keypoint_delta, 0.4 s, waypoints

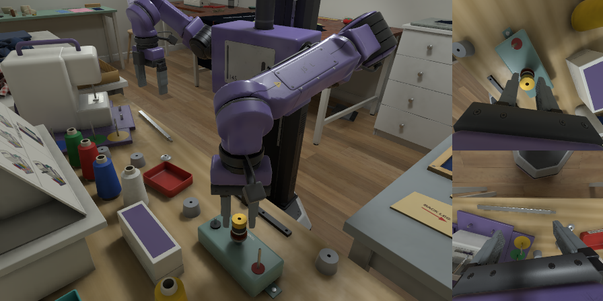R -232 334 914, 0 100 0, 77 0 -64, 94. L 26 391 392, 1 100 0, -100 1 3, 35. Base. Camera 498, 0 53 85, 100 -1 0

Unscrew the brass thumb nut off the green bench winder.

R500500500 L500501501526499518473500480 B500500500
